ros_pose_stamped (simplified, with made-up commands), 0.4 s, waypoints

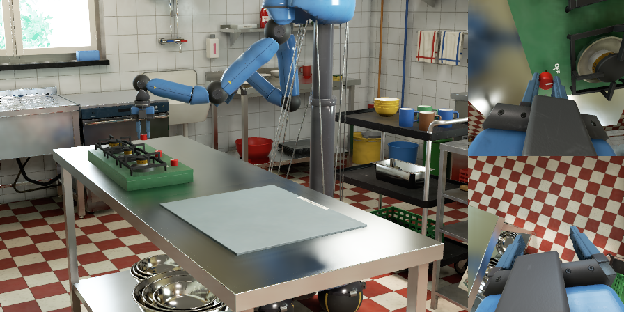R 397 -368 154, 51 -25 -82, -43 -90 0, 94. L 649 310 110, 0 0 -100, 98 19 0, 28. Base. Camera -41 2992 650, 11 -97 -23, -99 -11 -1
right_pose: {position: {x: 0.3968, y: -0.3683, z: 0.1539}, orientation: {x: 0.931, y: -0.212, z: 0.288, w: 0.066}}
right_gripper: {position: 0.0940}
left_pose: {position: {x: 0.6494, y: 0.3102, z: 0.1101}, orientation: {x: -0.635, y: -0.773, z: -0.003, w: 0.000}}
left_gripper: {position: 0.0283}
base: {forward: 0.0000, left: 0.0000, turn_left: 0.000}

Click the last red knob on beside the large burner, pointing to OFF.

right_pose: {position: {x: 0.3965, y: -0.3682, z: 0.1541}, orientation: {x: 0.931, y: -0.212, z: 0.288, w: 0.066}}
left_pose: {position: {x: 0.6510, y: 0.3100, z: 0.1053}, orientation: {x: -0.635, y: -0.773, z: -0.003, w: -0.001}}
left_gripper: {position: 0.0013}
